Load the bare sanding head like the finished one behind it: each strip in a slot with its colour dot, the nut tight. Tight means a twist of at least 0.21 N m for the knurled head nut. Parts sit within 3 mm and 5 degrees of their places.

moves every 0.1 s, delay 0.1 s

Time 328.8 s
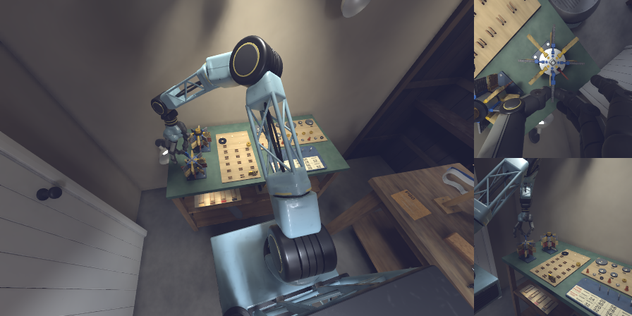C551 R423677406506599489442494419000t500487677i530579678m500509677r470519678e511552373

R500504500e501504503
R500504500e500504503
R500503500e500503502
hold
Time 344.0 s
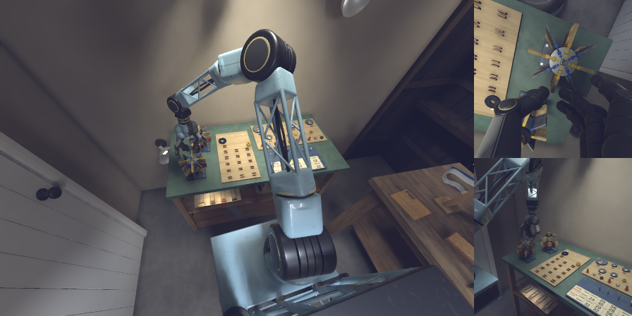C551 R433680413499600491410495457016t500481676i530579678m500521678r470519678e519548372

Rr500501500
Rt500490504i500507499m500510504r500515504
Rt500470508i500523494m500532507r500548506
Rt500441504i500532488m500549504r500580494
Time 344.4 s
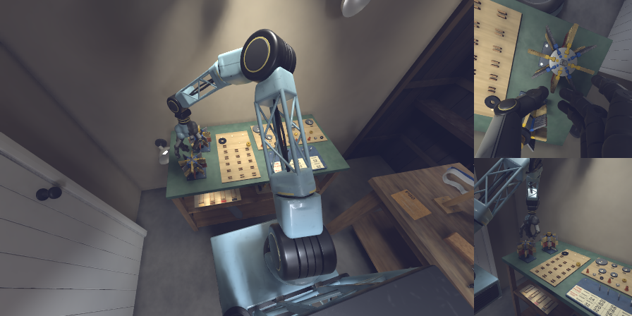C551 R433680413499600490410495458035t500472679i530587677m500531682r470535683e519548372

Rt500439498i500535483m500558496r500586477
Rt500452493i500526484m500542494r500560475
Rm500524494
Rt500486495r500513490
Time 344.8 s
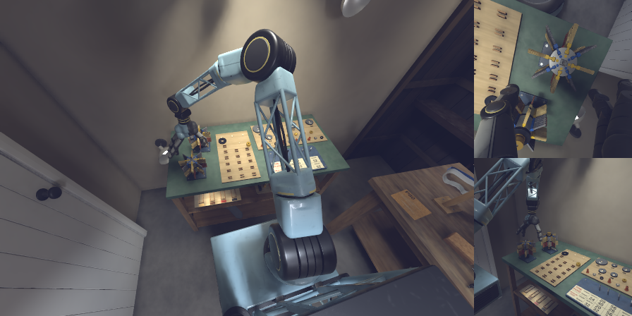C551 R433680413499600490410495457151t500414678i530623659m500588679r470619662e519548372

Rt500494498i500502498
Rt500498499m500499500
R502500502500504500500t500504499m500495500
R504500505500510500500t500508499m500492500
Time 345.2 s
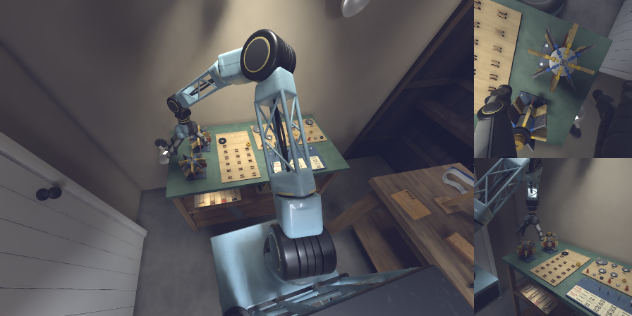C551 R434680413499600490409495459152t500410677i530624657m500588678r470624657e519548372

R509499511501523500500t500510499m500490500
R513499516501536500500t500510500m500490500
R517500521501545500500t500509500m500489500
R519500524501550500500t500508500m500489500e498490491
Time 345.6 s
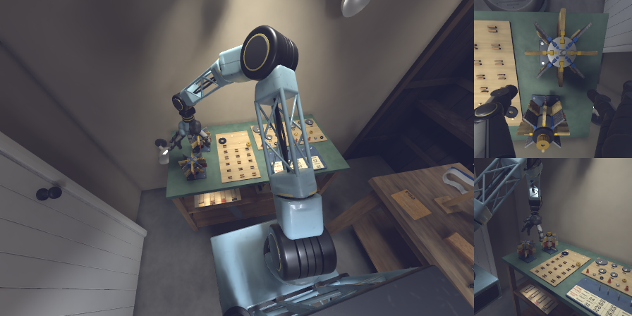C551 R438680420496600493400496505130t500422676i530625657m500575678r470625657e518544369

R519499525501552499500t500506500m500489500e496490491
R519499524501552499500t500506500m500489500
R519500524501552499500t500507500m500489500
R519500524500552499500t500508500m500489500
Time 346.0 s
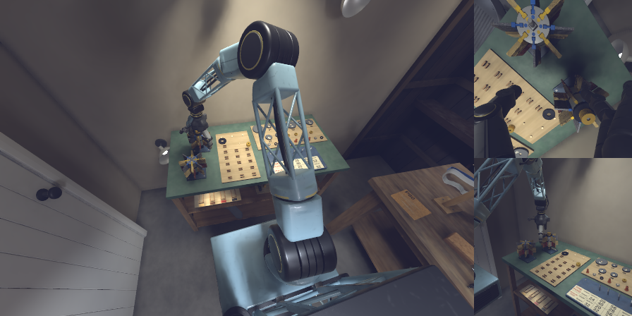C551 R447680430494600499432497573109t500429677i530625657m500562678r470625657e515541365

R519500524500552499500t500508500m500489500
R519500524500552498500t500508500m500489500
R518499524500552498500t500509499m500488495
R518500524500552499500t500509499m500488490
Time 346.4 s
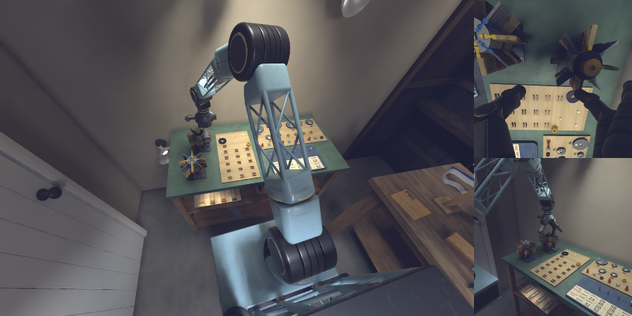C551 R454680439496600502493498600091t500436676i530625657m500550678r470625657e510540363

R519500525500552499500t500509499m500495496
R519500525499552499500t500509500m500497495e485509502
R518500525499552499500t500510499e486511504
R519501525499552499500t500510494
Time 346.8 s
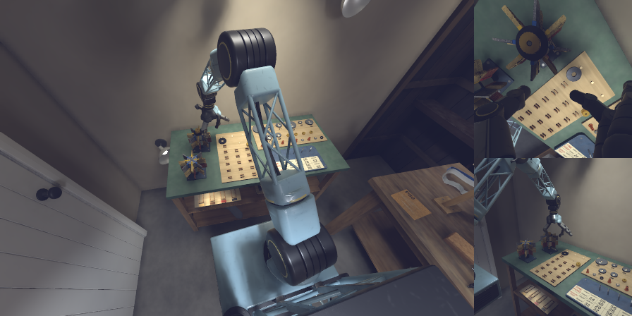C551 R462680450499600502564499576071t500446676i530625657m500541671r470625657e503542363

R518501525499552500500t500508494
R518504524499552500500t500506501i500497502m500492498r500498502
R518514523499548500500t500501499i500501500m500501500r500500499
R515524520499541500500t500503497i500501499m500499500
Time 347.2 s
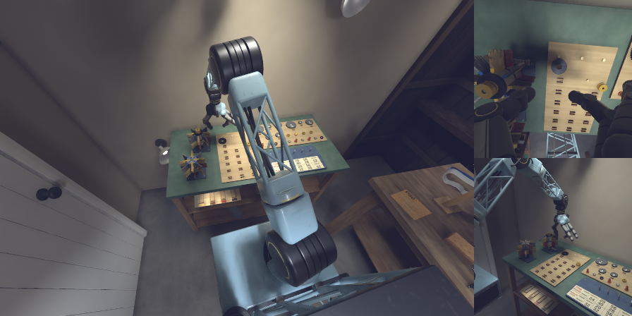C551 R470682461500600500600500502057t500455673i530623658m500536668r470624658e496551367

R510536513500528500500t500507497i500498502m500494499r500498501
R506544507501515500500t500500497i500501500m500502500r500505496
R502549502501506500500t500499497r500505496
R501549501t500498497r500505496
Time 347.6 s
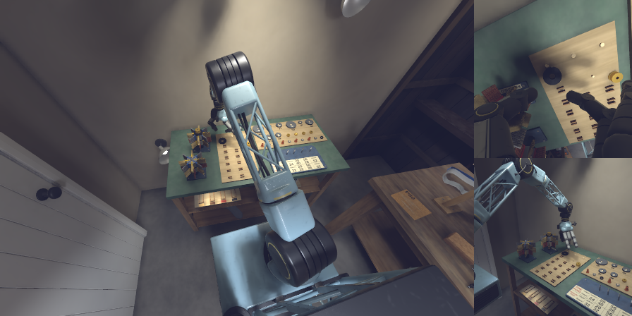C551 R473699465500600500597500474055t500458669i530624657m500537668r470622660e492562373

R500544500r500503497
R500535500
R500521500
R500511499r500503497
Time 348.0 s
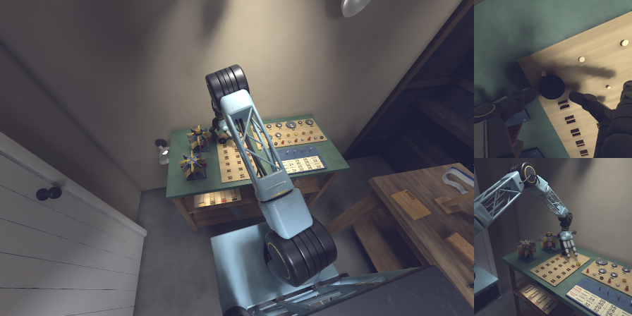C551 R473714465500600500597500474058t500458667i530625657m500540668r470622659e491570377

R500503499r500504496
hold
hold
R500503500
R500506500
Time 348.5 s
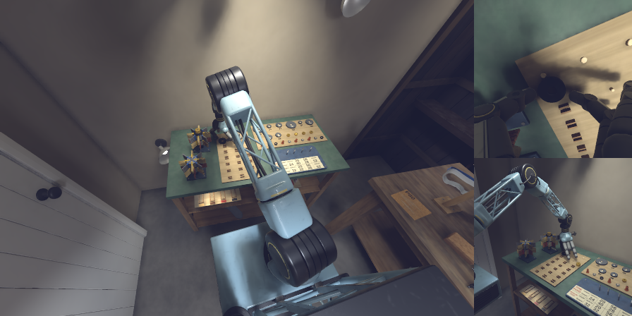C551 R473715465500600500597500474059t500458667i530625657m500540668r470622659e490572378

R500507500
R499506500
hold
hold
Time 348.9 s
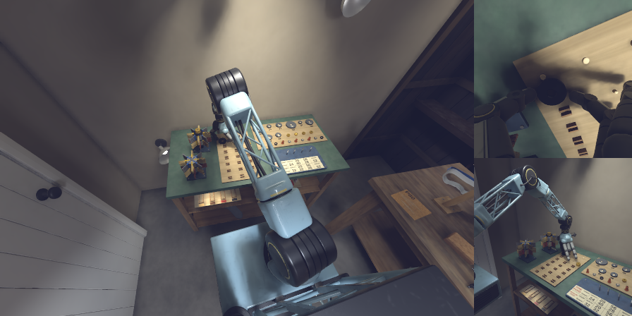C551 R473718465500600500597500474058t500458667i530625657m500540668r470622659e490574379

hold
R501502500t500502497m500499497r500503497
R501503500t500505492m500495492
R501504500
R500503500m500495495
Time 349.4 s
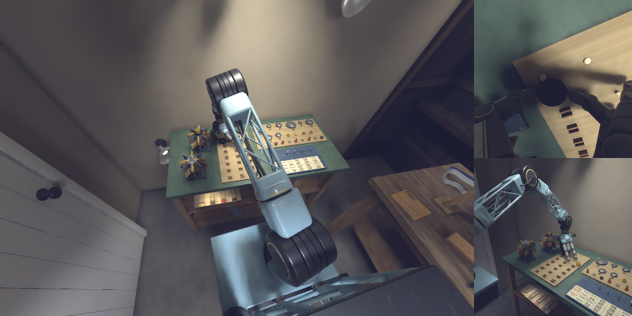C551 R473719465500600500597500474054t500460664i530625657m500538665r470621660e490574379

Rt500499503m500495498
R500501499t500496506
Rt500499505m500498499r500503497
Rt500503502i500496503m500497499r500501499
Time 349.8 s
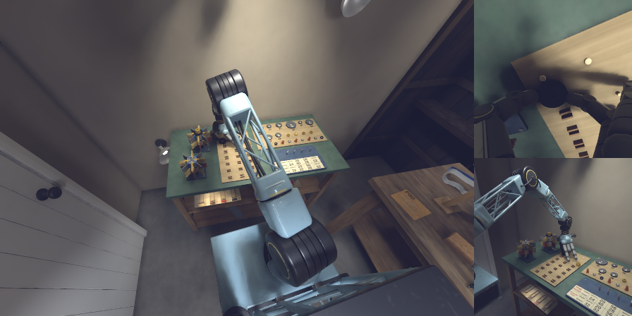C551 R473720465500600500597500474048t500461661i530625657m500533660r470621660e490574379

R500502500i500494505m500498499r500499501
Rt500506496i500493506m500495499r500499501
R501501500499500500500i500493506r500499501
R501499500i500494505
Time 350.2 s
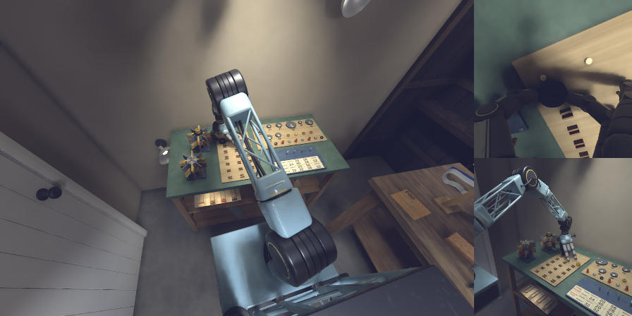C551 R473720465500600500597500474048t500462662i530619662m500533660r470619662e490574379

R500494500i500497502r500499501e504496500
R500486500t500503498m500494498
R500468500t500504498i500499500m500493498r500498501
R500452500i500496502m500492498r500498502
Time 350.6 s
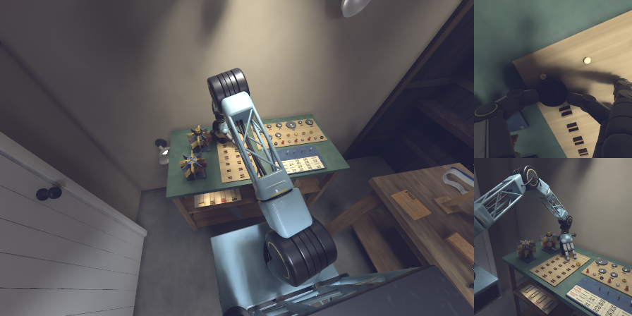C551 R473716465500600500597500474047t500463660i530614665m500533661r470618663e492570378

R500442499t500505498i500494504m500491497r500497502
R499440496500499500500t500506498i500493505r500494504
R493441486500495500500t500506497i500494504m500490496
R487444472500490500500t500507497i500493504m500489496r500493505
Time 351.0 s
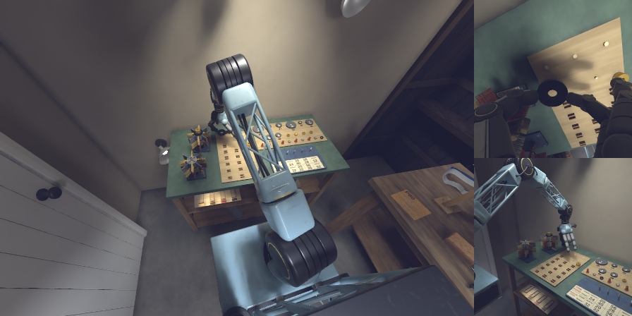C551 R472692464500600500597501475047t500463660i530608669m500533661r470613666e493555369

R479458456499485500500m500488496r500492505
R474475445499482499500t500508497i500494503m500487495r500492505
R471490440499480499500i500494503
R470496439500480500500i500494503r500495503
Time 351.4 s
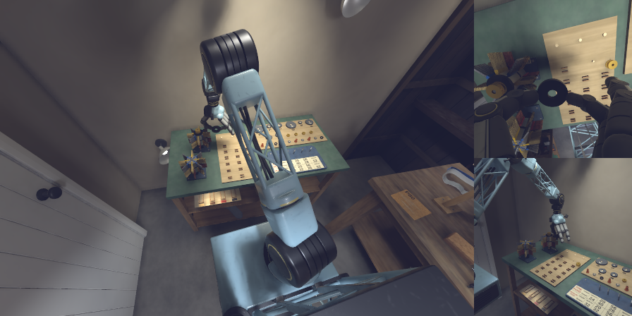C551 R463677445500600500600500498047t500463660i530601673m500533661r470604672e492539353

R471499438499480500500e500476472
R472499438499480500500i500497502r500496502
R471499439499480500500
R471499439499480500500
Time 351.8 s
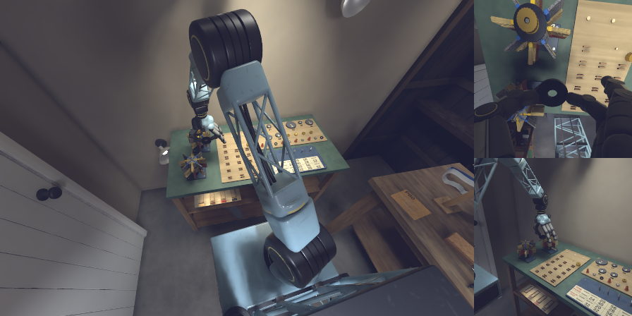C551 R451677419500600500596500527047t500463660i530596676m500533661r470600674e492529341

R473499443499481500500i500498500r500498501
R477500450499483500500
R484502466499489500500
R491504481500494500500
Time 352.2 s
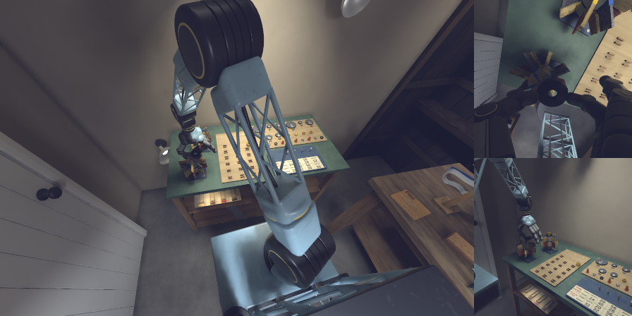C551 R440677396500600500586500551047t500463660i530594676m500533661r470598675e490525333

R497503494
R500501498
R500500500499500500500
hold
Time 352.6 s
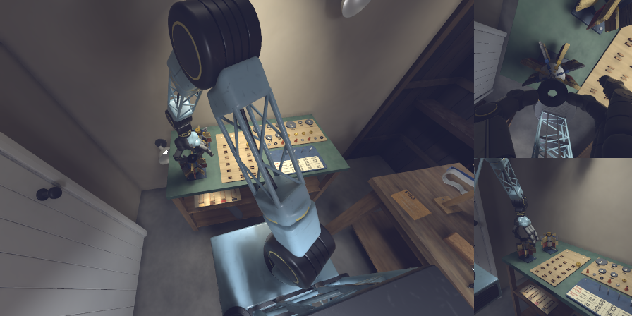C551 R439678393500600500584500554047t500463660i530594676m500533661r470598675e489524332

hold
hold
R499499502
R497499505
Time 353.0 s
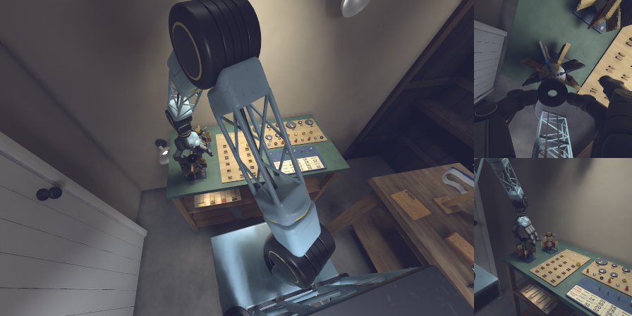C551 R439678393500600500584500554047t500463660i530594676m500533661r470598675e489525332

R494499508
R493500510500500499500
R494501508
R496502505
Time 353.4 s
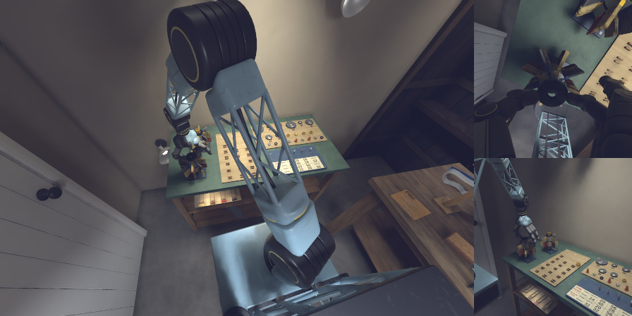C551 R436678397501600499584500554047t500463660i530594676m500533661r470598675e488526334

R499504502
R500507501
R500511500
R500512500
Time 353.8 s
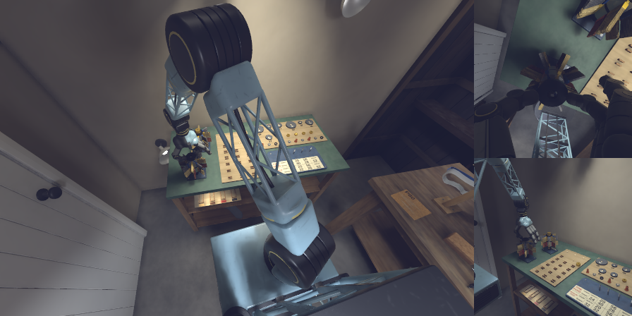C551 R436682398501600499584500554047t500463660i530594676m500533661r470598675e486529336

R501509499
R500506500
R500504500
R500504500
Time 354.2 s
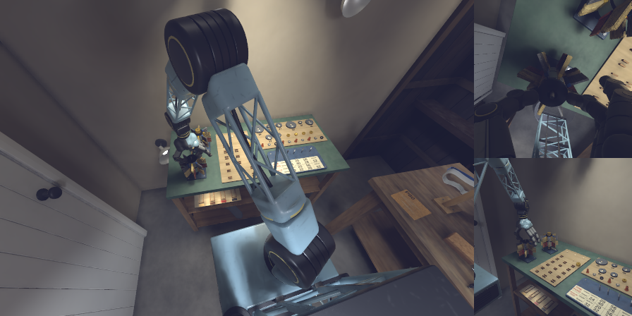C551 R436685398501600499584500554047t500463660i530594676m500533661r470598675e484530337

hold
R501501499
hold
R500500500
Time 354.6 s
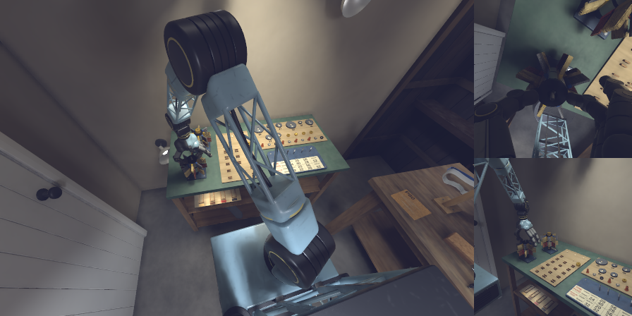C551 R436686398501600500584500554047t500463660i530594676m500533661r470598675e484531337

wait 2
R500501500t500507497m500491497r500499500
Rt500502499m500497499
Rt500500501m500500501r500501500
Rt500499502m500501502r500501500
R501500500m500501503
R501498500t500498503m500502503
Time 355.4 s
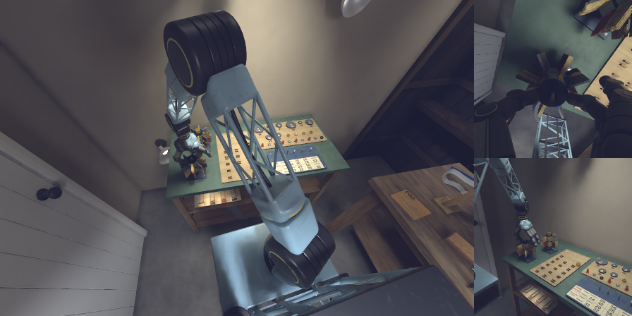C551 R436686398501600500584500554048t500462661i530594676m500534662r470598675e484531338

R500493500t500496506i500502499m500504506r500501499
R501488500
R505481503500496500500t500498503i500513493m500503504r500513492
R512477508500491500500i500520489m500502501r500516490
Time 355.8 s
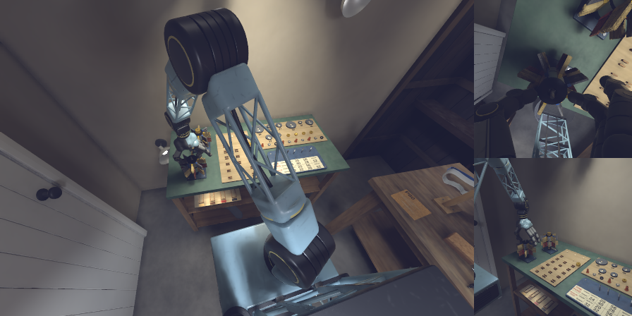C551 R436683398501600500584500555056t500458667i530596675m500538668r470599675e486528336

R525483518500483500500t500500499r500516490
R536493525500476500500i500517489r500515489
R540501528501473500500t500500499i500511492r500511491
R536504526501475500500i500508493r500508493
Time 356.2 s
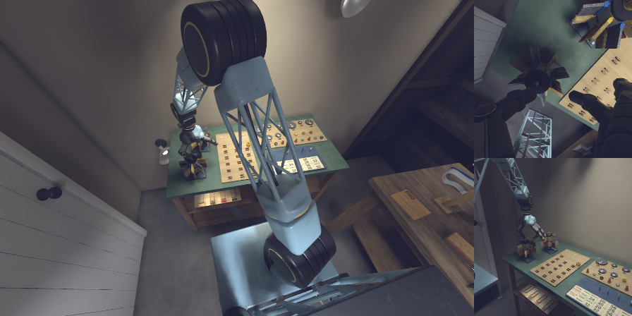C551 R447677406501600500566499576058t500458667i530619662m500540669r470618662e497526340

R525505518500483499500
R514507510500491499500i500504496
R505505503500496500500i500503497r500501499
Ri500503497
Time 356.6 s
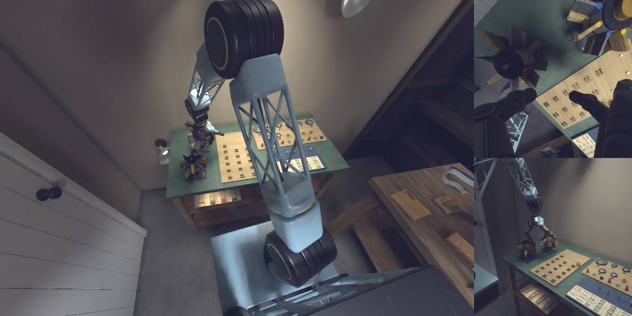C551 R457680412501600501547499588058t500458667i530620661m500540669r470624657e501527345

Ri500503497
Ri500503497r500501500
Rt500499500i500505496m500501500
Rt500492505m500507504
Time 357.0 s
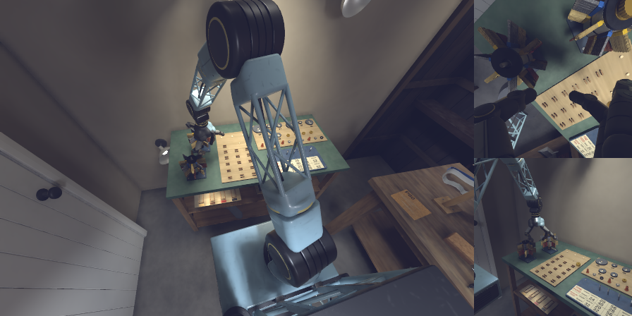C551 R457680412501600501547499588058t500458666i530618663m500540669r470625656e501527345

Rt500476511m500523510
Rt500464512i500505496m500534511
Rt500458505m500541505
Ri500502498
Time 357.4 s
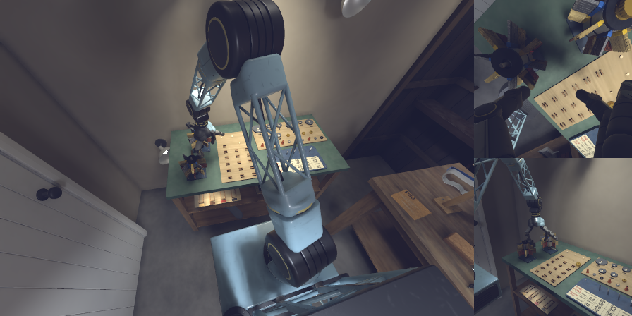C551 R457680412501600501547499588099t500438676i530623659m500561678r470625657e501527345

Ri500502498m500516498
Rt500493498
Rt500496499
Rt500500499i500502498m500498500
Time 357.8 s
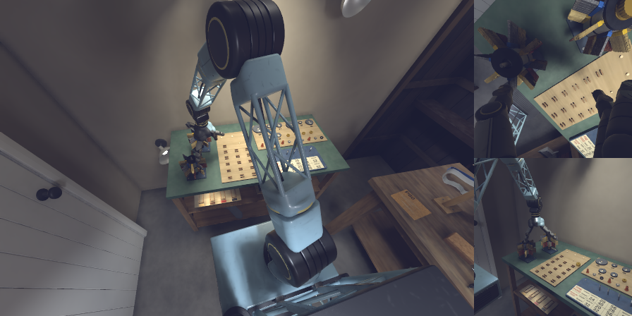C551 R457679412501600501547499588152t500409676i530623659m500591678r470625657e501527345

R501500501500499500500t500505500m500494500
R504500503501497500500t500508500m500491500
R510500507501493500500t500510500m500490500e510500505
R517499511500489500500t500511500m500490500
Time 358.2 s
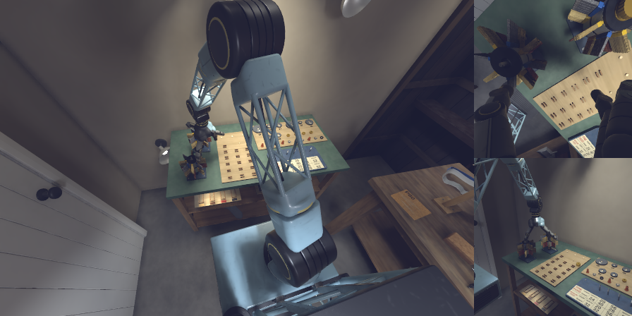C551 R458680413501600501544498590145t500414676i530622660m500583678r470625657e503527345

R526499518500483500500t500509500m500490500
R531500522501478500500t500507499m500490499
R535501525501476500500t500506499m500489499
R536502525501475500500t500506500m500489500
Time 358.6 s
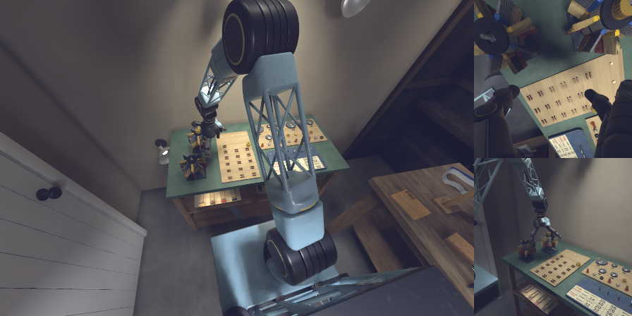C551 R467679420501600502523498597124t500424676i530622660m500572678r470625657e510528349

R537505526501474499500t500507500m500489500
R537510526501474499500t500508500m500489500
R537517526500475500500t500509500m500489500
R537523526500475500500t500509500m500489500
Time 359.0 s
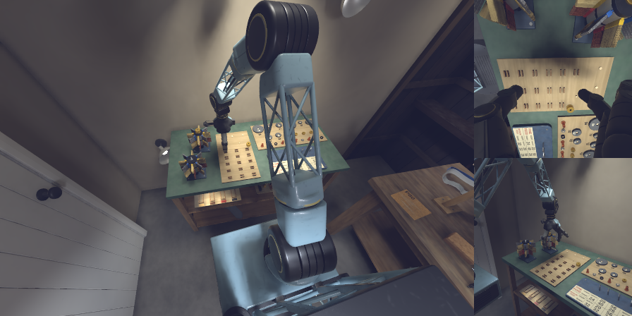C551 R484682432500600503480497598101t500432676i530622660m500557678r470625657e525532359

R538529527501474500500t500509500m500488500
R537532526501474501500t500509500m500488500
R537534525501475501500t500509500m500488500e538530528
R538534526501475501500t500509500m500488500
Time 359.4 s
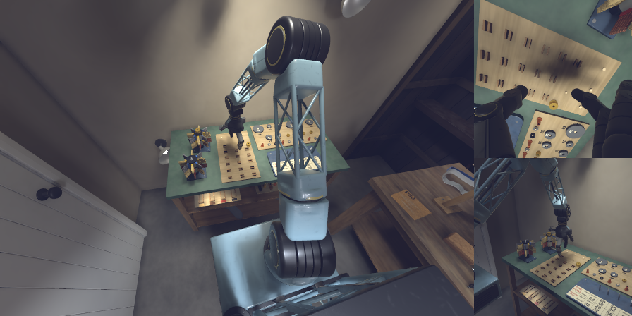C551 R500695443498600503445497584078t500441676i530622660m500543678r470625657e539544371

R536531525501475500500t500509500m500495500
R534527524501477500500t500510500m500495500
R527520520501481501500t500511500
R522514515501486501500t500512500
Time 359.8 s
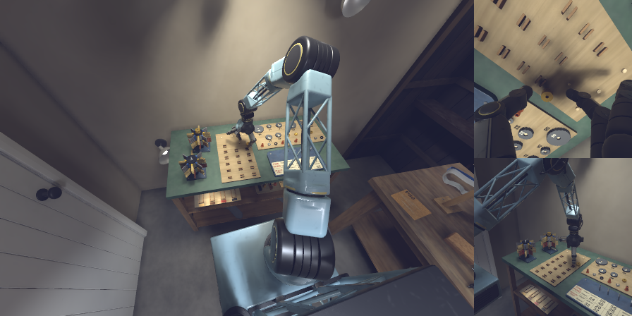C551 R512706452497600502422496562062t500450676i530622660m500535678r470625657e550554378

R513508509501491500500t500512500
R506504503501496500500t500502499i500502498m500495499r500499501
Rt500501500i500503497m500499500r500499500
Rt500503500
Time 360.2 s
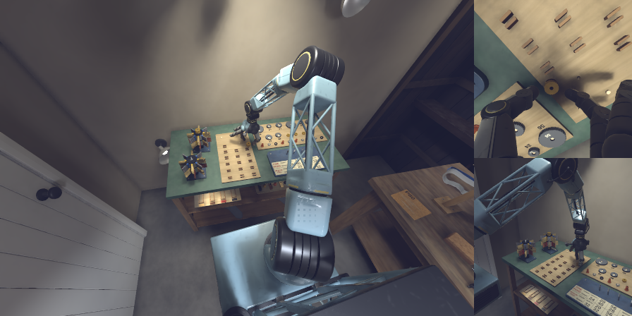C551 R519711456495600503413495550047t500461676i530621660m500531678r470625657e557559380

Rt500504499i500503497m500497499
Rt500508498i500500499m500490497r500499500
R500500500t500502500i500504497m500502500r500505495
R500502500i500503497r500503497
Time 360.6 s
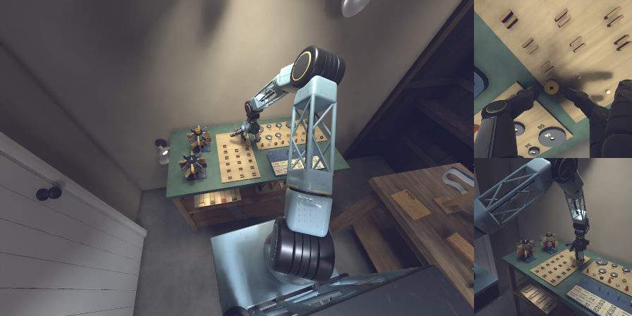C551 R519710456495600503414494550041t500464675i530620661m500528677r470619662e557559380

R500505500t500499501i500503497m500507502r500504497
R499509500i500505496
R499511500500499500500i500505496
R499510500i500505496r500505496
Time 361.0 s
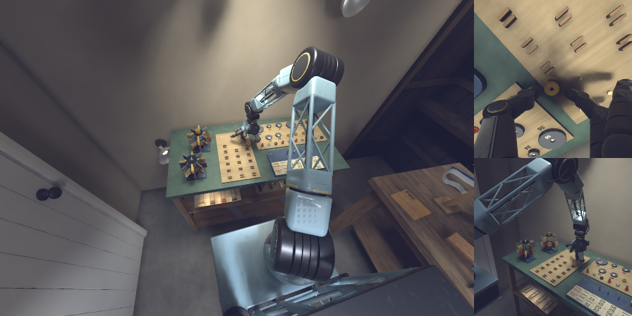C551 R519713456495600503414494550044t500465676i530620662m500533678r470619662e556561382

R500506500i500504496r500505496
R500503500
Ri500502498
Ri500504496r500502498
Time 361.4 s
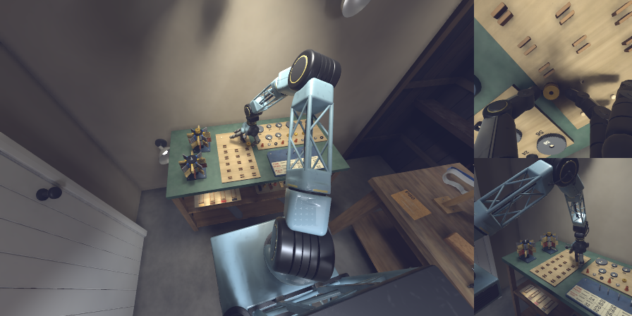C551 R518716456495600503413494549044t500465676i530622660m500533678r470623659e556562383

hold
Rt500502500i500503497m500498500r500502498
Rt500505500m500495500
hold
Rt500505500m500495500
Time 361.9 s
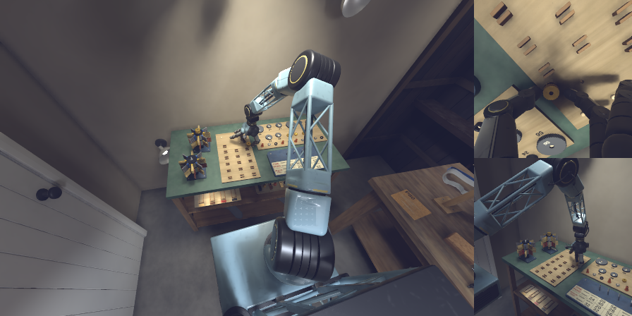C551 R519716456495600503413494549039t500467676i530621660m500530678r470622659e556562383

Rt500505500m500495500
Rt500505500m500495500
Rt500505500m500495500
Rt500500501m500495500
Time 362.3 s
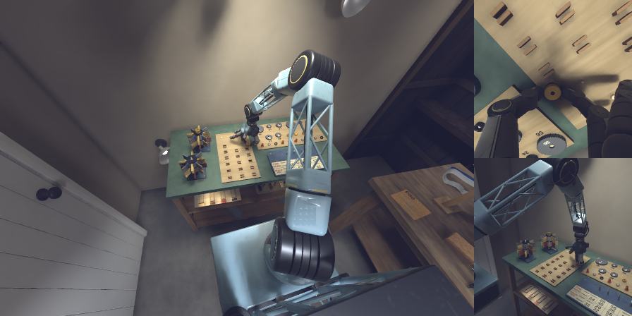C551 R519716456495600503413494549029t500472676i530621660m500525678r470622659e556562383

Rt500504499i500503498m500493498r500502498
Rt500510496i500499501m500485494r500498502
Rt500515494i500494504m500479491r500494505
R500499500i500492506r500492507
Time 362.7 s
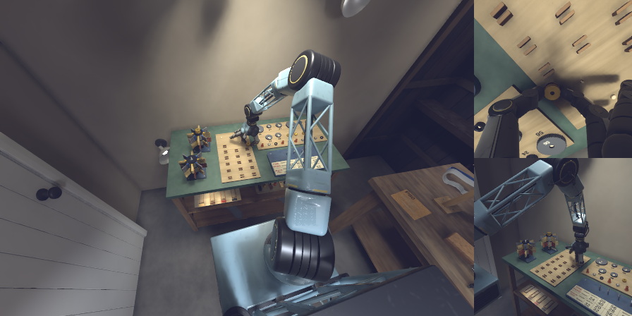C551 R519716456495600503413495549025t500473676i530620661m500522677r470619662e556562383

R500497500t500515495i500492506m500479492r500491506
R500493500i500492505r500493505
R499487499i500492505r500493504
R497472497500497500500i500492505r500492505
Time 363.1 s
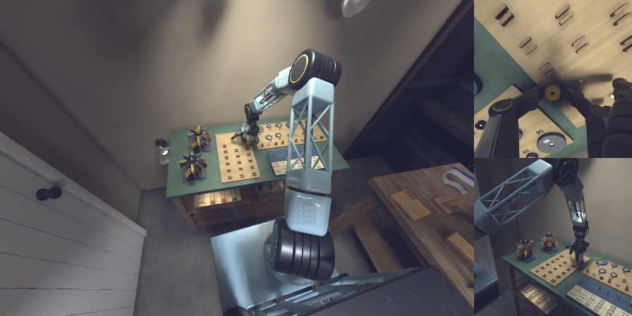C551 R518713456495600503413494549025t500474675i530609668m500522677r470610669e556560381

R491456494500492500500i500492505
R479446485500480499500i500492505r500493504
R465444475499468499500i500492504e504469477
R455444468499459500500
